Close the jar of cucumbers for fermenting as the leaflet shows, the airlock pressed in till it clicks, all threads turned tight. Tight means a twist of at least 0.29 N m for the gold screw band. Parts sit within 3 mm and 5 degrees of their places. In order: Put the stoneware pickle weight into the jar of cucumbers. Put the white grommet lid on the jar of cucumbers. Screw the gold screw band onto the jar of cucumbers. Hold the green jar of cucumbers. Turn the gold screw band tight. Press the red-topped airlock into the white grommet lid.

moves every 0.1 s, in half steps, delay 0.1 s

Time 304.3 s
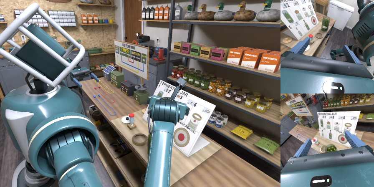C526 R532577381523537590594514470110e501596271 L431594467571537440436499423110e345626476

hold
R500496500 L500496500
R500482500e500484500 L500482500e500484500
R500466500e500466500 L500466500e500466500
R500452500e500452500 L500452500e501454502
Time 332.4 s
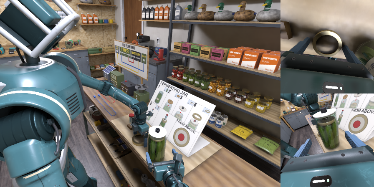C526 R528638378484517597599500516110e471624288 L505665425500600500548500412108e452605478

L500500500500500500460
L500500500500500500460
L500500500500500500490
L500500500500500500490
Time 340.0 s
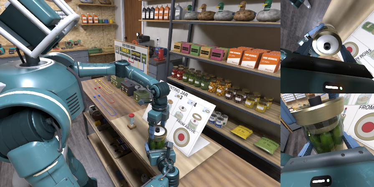C526 R526645400485517597599500515091e474629302 L524626394499600499565501576089e481567457

hold
L500500500500500500500
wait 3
L500500500500500500514
hold
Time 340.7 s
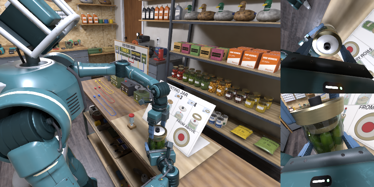C526 R526645400485517597599500515091e474629302 L524626394499600499565501576089e481567457

hold
hold
L500500500500498500500
L500500500502478499500
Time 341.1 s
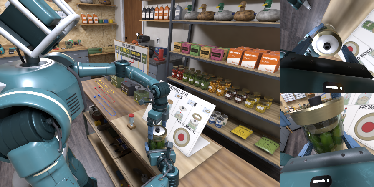C526 R526645400485517597599500515091e474629302 L524626394499600499565501576103e481567457

L502500499502448496500
L502500499501420497500
L500500500499402498500
L499500503500392500500
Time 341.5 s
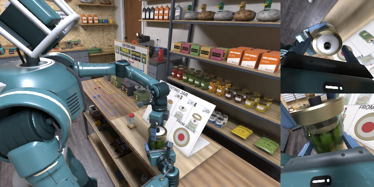C526 R526645400485517597599500515091e474629302 L525626394500600500528500596103e481567456

L501500502500390500500
L500500500499390498500
L499498498499390498500
L498498501499390498500
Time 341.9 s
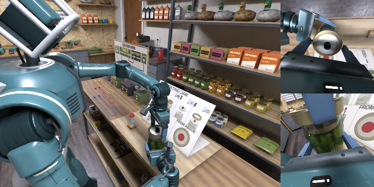C526 R526645400485517597599500515091e474629302 L524626394500600500452500588103e481568456

L500500500499390498500
L500500500499390498500
L500500500499390498500
L500500500499390498500
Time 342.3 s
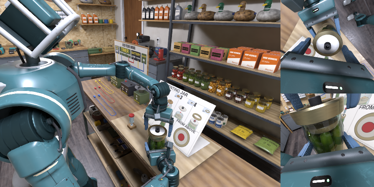C526 R526645400485517597599500515091e474629302 L525626394500600500404500527103e481569456

L498500501499390498500
L498500501500390500500
L500500500500390500500
L500500500499390498500
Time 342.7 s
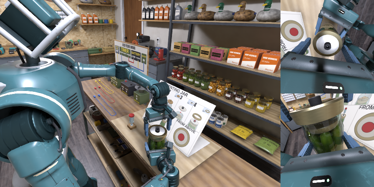C526 R526645400485517597599500515091e474629302 L524626394500600500413500450103e481570456

L500500500501390497500
L500500500501390497500
L499500498499390498500
L498500501499392498500
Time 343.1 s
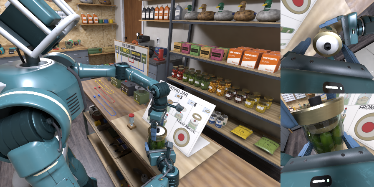C526 R526645400485517597599500515091e474629302 L525626394500600500475500403103e481571456

L499500503500392500500
L500500500500390500500
L499500498499390498500
L500500500499390498500
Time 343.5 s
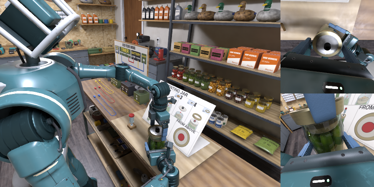C526 R526645400485517597599500515091e474629302 L525626394500600500551500414103e481572456

L500500500499390498500
L500500500499390498500
L498500501500392500500
L498500501500402500500
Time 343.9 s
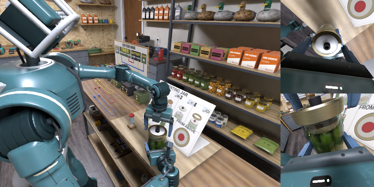C526 R526645400485517597599500515091e474629302 L525626394500600500597500476103e481574456

L500500500500418500500
L499500498500450500500
L500500500500480500500
hold
